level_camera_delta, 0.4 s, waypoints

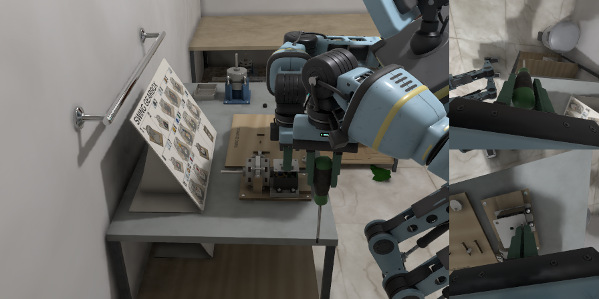R 137 624 971, 0 100 0, -7 0 -100, 3. L 165 484 701, 1 100 0, -98 1 21, 31. Base. Camera 721, -2 51 86, 100 3 0

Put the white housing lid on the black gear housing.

R500510500500500500498 L500500500500500500469 B500500500
